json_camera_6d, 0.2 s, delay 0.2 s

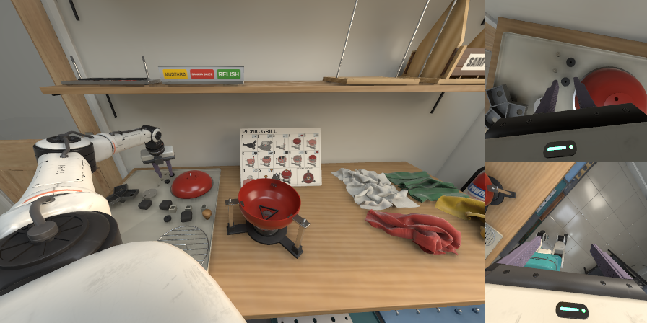R 308 129 25, 0 87 50, 64 38 -66, 128. L -393 63 827, -12 66 74, 93 -19 32, 40. Base. Head 50 30. Camera 1382, 0 -87 -50
{"right": {"position": [0.308, 0.129, 0.025], "rotation": [0.766, -0.322, 0.557, 0.643, 0.382, -0.664], "gripper": 0.128}, "left": {"position": [-0.393, 0.063, 0.827], "rotation": [-0.356, -0.723, 0.592, 0.927, -0.192, 0.323], "gripper": 0.040}, "base": [0.000, 0.000, 0.000], "head": [0.873, 0.522]}

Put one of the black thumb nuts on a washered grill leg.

{"right": {"position": [0.308, 0.129, 0.024], "rotation": [0.766, -0.321, 0.557, 0.643, 0.382, -0.664], "gripper": 0.128}, "left": {"position": [-0.398, 0.067, 0.836], "rotation": [-0.394, -0.719, 0.573, 0.908, -0.209, 0.363], "gripper": 0.040}, "base": [0.000, 0.000, 0.000], "head": [0.872, 0.522]}
